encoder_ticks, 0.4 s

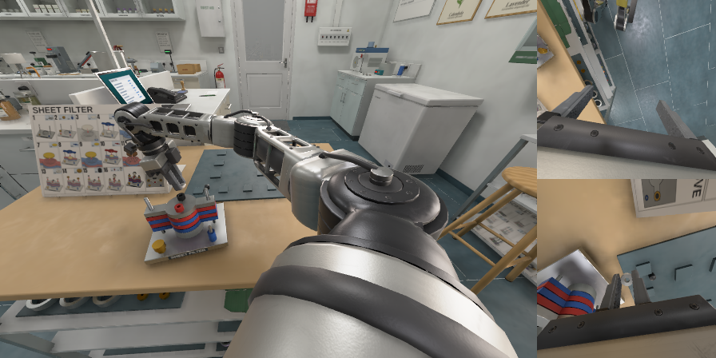R joints 83 40 -76 63 -103 107 -8, 532 -336 875, -15 -13 -98, 50 -87 4, 19. L joints 136 40 -99 82 123 -115 47, 407 224 1171, 0 0 -100, 0 100 0, 110. Torso joints 325. Base. Head -62 36. Camera 81 -77 1213, 38 -71 -59, -88 -47 0
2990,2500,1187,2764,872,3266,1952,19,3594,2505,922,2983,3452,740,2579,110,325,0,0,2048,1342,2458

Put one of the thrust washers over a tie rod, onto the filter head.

3080,2570,1151,2980,998,3239,2096,1,3595,2503,922,2979,3452,738,2577,110,323,0,0,2048,1343,2458
